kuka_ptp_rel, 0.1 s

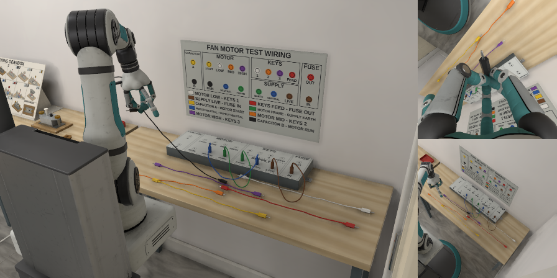R joints -34 6 104 -9 69 46, 472 239 282, 9 -11 -99, 98 -14 11, 0, tips 0 -5 133, 9 -3 147, 5 4 136, -5 4 137, -112 -36 129. Torso joints 604. Base. Camera -489 -626 814, 75 47 -46, 51 -86 -5

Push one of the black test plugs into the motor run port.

PTP_REL {A1 -1.85, A2 0.53, A3 -1.34, A4 -1.91, A5 1.12, A6 3.41}
GRIP(11.4)
